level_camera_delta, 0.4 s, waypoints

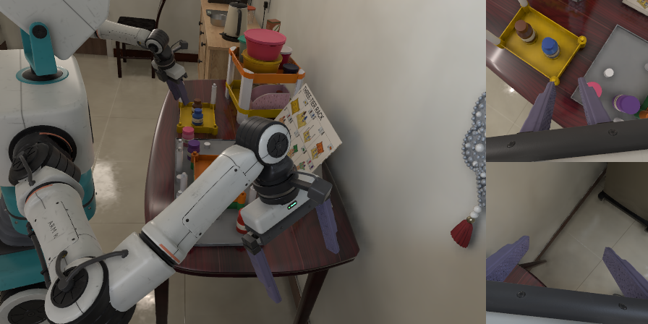R 167 517 429, 41 91 -10, -75 27 -60, 128. L -155 669 1313, 28 91 30, 74 -1 -67, 40. Base. Camera 1626, 7 58 81, 99 -12 0

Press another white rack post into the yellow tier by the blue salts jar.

R500500500500500500500 L520545339494485506500 B500500500
